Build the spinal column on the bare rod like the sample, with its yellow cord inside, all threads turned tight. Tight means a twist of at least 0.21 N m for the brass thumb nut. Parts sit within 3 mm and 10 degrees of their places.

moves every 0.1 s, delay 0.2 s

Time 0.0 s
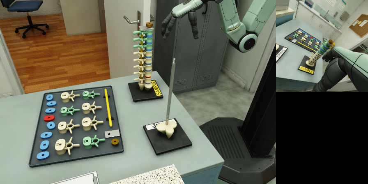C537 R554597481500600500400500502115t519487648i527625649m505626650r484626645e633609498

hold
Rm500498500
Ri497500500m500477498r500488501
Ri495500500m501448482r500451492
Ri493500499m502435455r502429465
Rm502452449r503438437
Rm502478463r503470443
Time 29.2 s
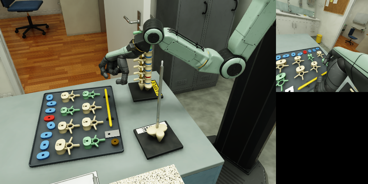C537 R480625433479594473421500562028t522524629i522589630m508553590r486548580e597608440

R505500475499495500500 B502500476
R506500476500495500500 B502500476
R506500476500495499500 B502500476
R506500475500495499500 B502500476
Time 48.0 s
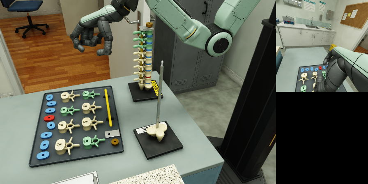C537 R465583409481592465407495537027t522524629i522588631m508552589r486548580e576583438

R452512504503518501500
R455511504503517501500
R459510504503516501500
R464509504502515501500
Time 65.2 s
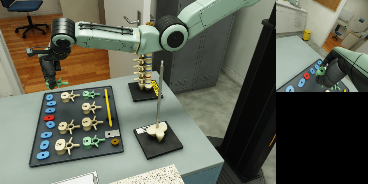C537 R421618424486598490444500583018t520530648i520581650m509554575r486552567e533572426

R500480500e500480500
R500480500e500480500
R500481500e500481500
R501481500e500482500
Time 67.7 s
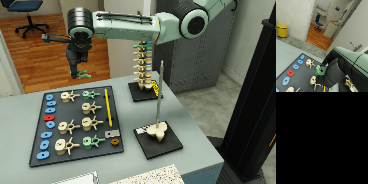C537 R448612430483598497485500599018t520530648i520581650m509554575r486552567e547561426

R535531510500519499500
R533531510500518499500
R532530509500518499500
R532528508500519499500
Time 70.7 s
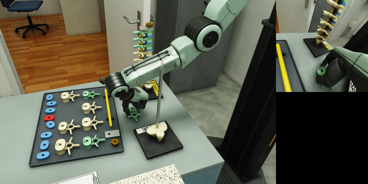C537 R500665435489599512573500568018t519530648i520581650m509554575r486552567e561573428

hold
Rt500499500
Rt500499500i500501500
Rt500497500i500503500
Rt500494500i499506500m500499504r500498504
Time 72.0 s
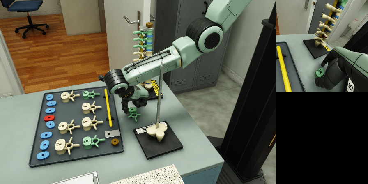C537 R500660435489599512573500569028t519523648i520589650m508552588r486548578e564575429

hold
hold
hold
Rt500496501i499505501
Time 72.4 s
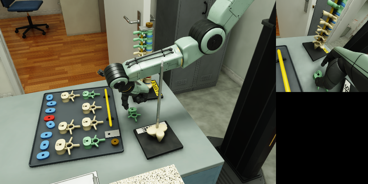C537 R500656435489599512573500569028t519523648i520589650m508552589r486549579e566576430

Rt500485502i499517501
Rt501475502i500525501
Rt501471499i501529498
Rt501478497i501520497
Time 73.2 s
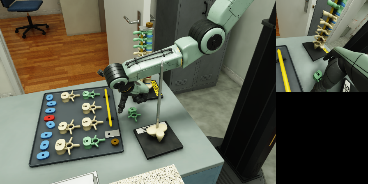C537 R500656435489599512573500568081t520488648i520625649m508552589r486549579e565576430

R484489502501491500500t500509501i500495501
R473485510500487499500t500511501i500492501
R464483520500484497500t500511500i500491501
R459481525500483496500t500511500i500490501
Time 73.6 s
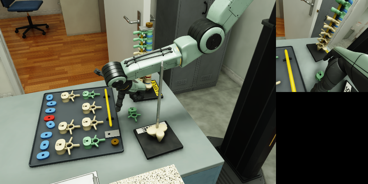C537 R493652437488599511563499577070t520496649i520619650m508552589r486549579e563575429

R458480527499483495500t500511500i500490500
R458478522500483496500t500509498i500489500
R459476515501482498500t500510492i500490496
R461474505502481499500t501511484i500490491
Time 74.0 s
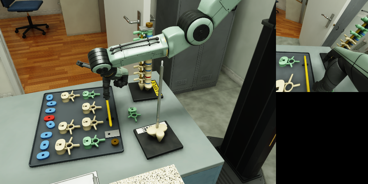C537 R477644447492599508544496590053t520508649i520608650m508552589r486549579e555569431

R464473497503481501500t502510482i501490486
R467472490503482503500t501504490i502491484
R469471486503482504500t501504494i501496492
R471471482503482505500i501497495
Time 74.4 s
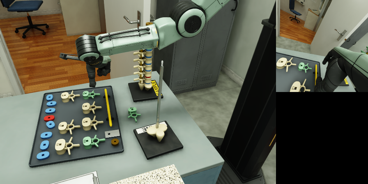C537 R458631447490599509513493599031t522522631i521592636m508552589r486549579e547561430

R473471479502482506500t501504497i500500501
R474471478501482507500t500499499i500499498
R474471477501482507500t499498502i500500499
R474471476501483507500t499500502i500497499m500500499r500500499
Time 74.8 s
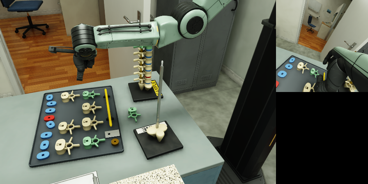C537 R445617438480598508486489598027t522525628i522590632m508552589r486549579e548562428

R474470475500483507500t500499501i500501500m500500501r500500501
R473470475500482506500t500502499i500499500m500500499r500500499
R473470476500482506500t501500498i500500499m500500501r500500501
R472470478499482506500
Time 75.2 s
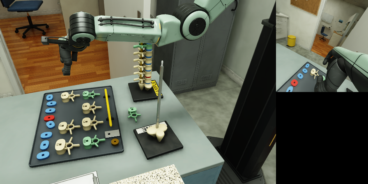C537 R433604427470595502461486591028t522524630i522589631m508552589r486549580e548561425

R472472481499484505500
R476478487499488504500
R483485493499491502500
R491492497
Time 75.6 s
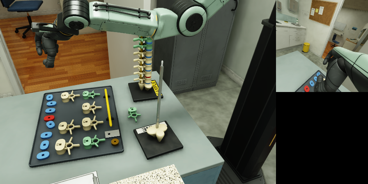C537 R422592419464593494443483580027t522524628i522588630m508552590r486549580e545558425

hold
hold
hold
hold
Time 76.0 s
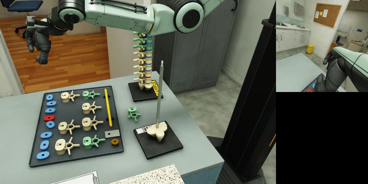C537 R418590417464593492439483577027t522524628i522588630m508552590r486549580e543555425

R500501501
R500504501e501505501
R500509500e501509500
R500513500e501513500
R500516500e501517500
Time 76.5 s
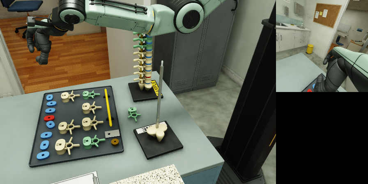C537 R418590418463593491439483577027t522524628i522588630m508552590r486549580e543556425

R500520500e501521500
R500523500e501522500
R500526500e501522500
R500525500e501522500
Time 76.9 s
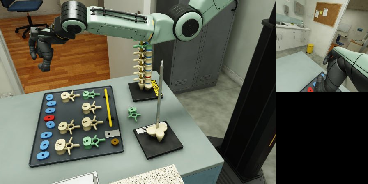C537 R418598418463593491439483577027t522524628i522588630m508552590r486549580e543564425

R500523500e501522500
R500520500e501522500
R500521500e501522500
R500522500e501522500
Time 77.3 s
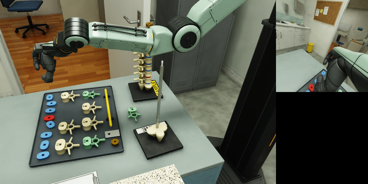C537 R418609418463593492439483577027t522524628i522588630m508552590r486549580e543574425

R500522500e501522500
R500522500e501522500
R500522500e501522500
R500520500e501522500
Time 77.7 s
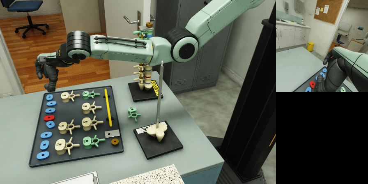C537 R418619418463593491439483577027t522524628i522588630m508552590r486549580e543583425

R500520500e501522500
R500521500e501522500
R500521500e501522500
R500522500e501522500
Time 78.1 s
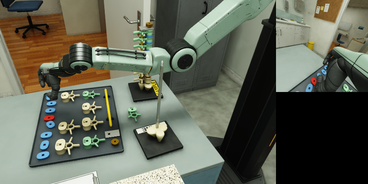C537 R418629418463593491439483577027t522524628i522588630m508552590r486549580e543593425

R500522500e501522500
R500522500e501522500
R500522500e501522500
R500522500e501522500
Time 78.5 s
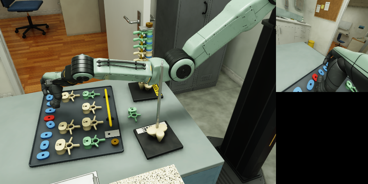C537 R418639418463593491439483577027t522524628i522588630m508552590r486549580e543603425

R500522500e501522500
R500521500e501522500
R500521500e501522500
R500520500e500522500
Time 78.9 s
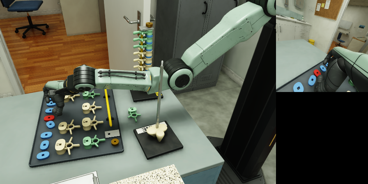C537 R418649418463593491439483577027t522524628i522588630m508552590r486549580e543613425

R500517500e500521500
R500512500e500517500
R500508500e500510500
R500504500e501504500
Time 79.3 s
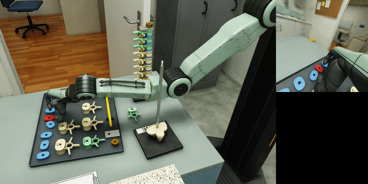C537 R418658418463593491439483577027t522524628i522588630m508552590r486549580e543623425

hold
hold
R491505502
R481510505
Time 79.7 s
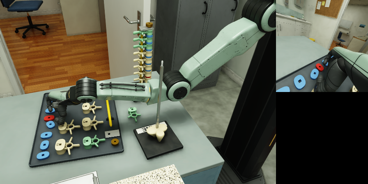C537 R418660418463593491439483577027t522524628i522588630m508552590r486549580e543626425

R477512506
R479514506
R488512503
R497509499
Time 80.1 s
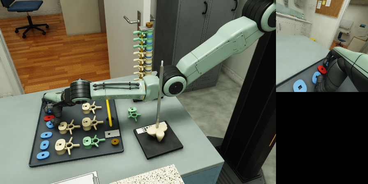C537 R411663419464593492439483577027t522524628i522588630m508552590r486549580e537618426

R503505493
R506502489
R507496490499499500500t499500501
R508490494498499499500
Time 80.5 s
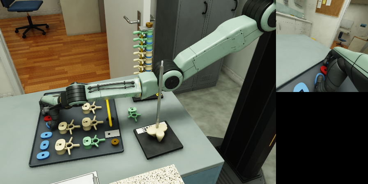C537 R409667419463593491439483577027t523524628i522588630m508552590r486549580e534614425

R514487497495500496500
R519488497492499493500
R519491498492498493500
R514493498494499495500
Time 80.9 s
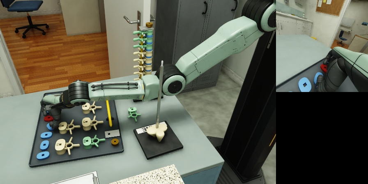C537 R413663416466593487438488577027t522524629i522588630m508552590r486549580e538619425

R507497499497499497500
hold
R501501500
hold
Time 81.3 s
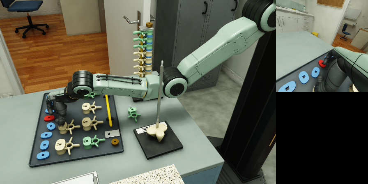C537 R420660415473594478436499577027t522524629i522588630m508552590r486549580e540623427

R499501499
R494505496
R489511492
R489514492
R493515494
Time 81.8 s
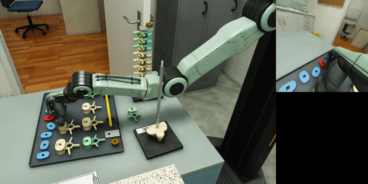C537 R418662413474594478436500577027t522524629i522588630m508552590r486549580e538619426

R497513497
R499510500
R499505500500500500500
R500501500
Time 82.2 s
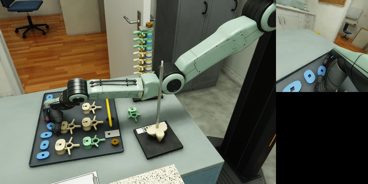C537 R415668411474594478436500577027t522524629i522588630m508552590r486549580e536617425

hold
hold
Rt500502500i500499500
Rt501505500i501495500
hold
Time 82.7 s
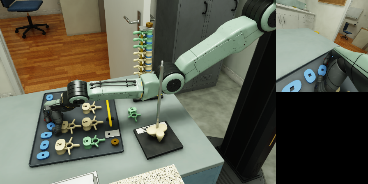C537 R415669411474594478436500577027t522524629i522588630m508552590r486549580e536616425

Rt500504500i500495500
Rt500498500i499500500
Rt500501499i500498499m500500498r500500498
R500499500t500502499i500497499m500499496r500500496
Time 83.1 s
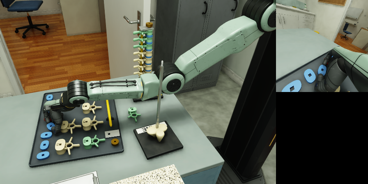C537 R415669411474594478436500577021t522528629i522584630m508552590r486549580e536616425

R500492500t500503499
R500484500m500500496r500500496
R500481500m500500496r500500497
R500482500r500501497
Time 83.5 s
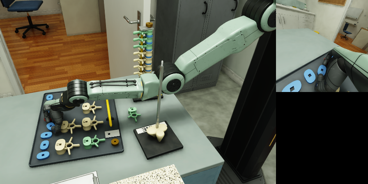C537 R415666411474594478436500577020t522528629i523583630m508551586r486549576e536616425

R500489500t500501500m500501497
Rt500501500i500497500m500501499
Rt500501500
Rt500501500i500500501m500500508r500499507
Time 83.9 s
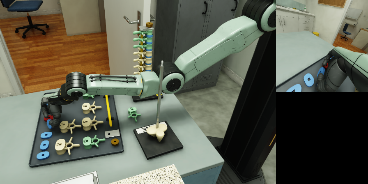C537 R415660411474594478436500577018t522529628i523582630m508552582r486549573e536616425

Rt500504500i500497500
Rt500504500i501495500
R500498500t500504500
R500500500t500503500i501495500
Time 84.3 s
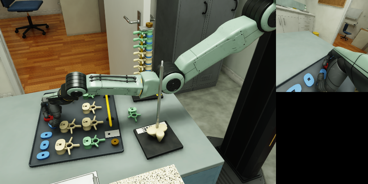C537 R415660411474594478436500577015t522532628i523580630m508552589r486548579e536616425

Rt500503500i500496500
Ri500496500
Rt499503500i500496500
Rt500503500i501495500
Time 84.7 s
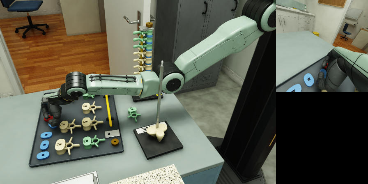C537 R415660411474594478436500577008t523536628i524574630m508552589r486549580e536616425

Rt500503500
Rt500503500i500495500
Rt500504500i500495500
Rt500504500
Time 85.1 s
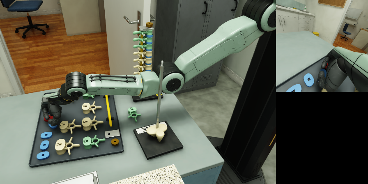C537 R415660411474594478436500577003t522539629i525569630m508552589r486549580e536616425

Rt500504500i501496500
R500498500t500501500i499505500
R500488500t500496500i499510500
R500478500500498499500t500491500i498513500
